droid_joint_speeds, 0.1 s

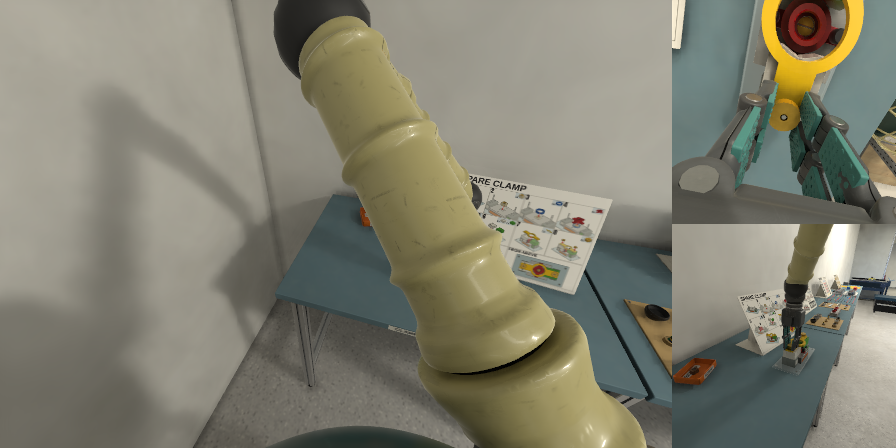R joints 126 -8 -49 124 72 -45 36, 509 -522 110, 1 0 -100, -75 66 -1, 24. Torso joints 687. Base. Camera 130 -34 697, 71 -30 -63, -39 -92 0

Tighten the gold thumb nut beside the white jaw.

[-0.16, -0.16, -0.16, 0.02, 0.15, -0.19, 1.89, 0.82, -0.005, 0.000, 0.000, 0.00]
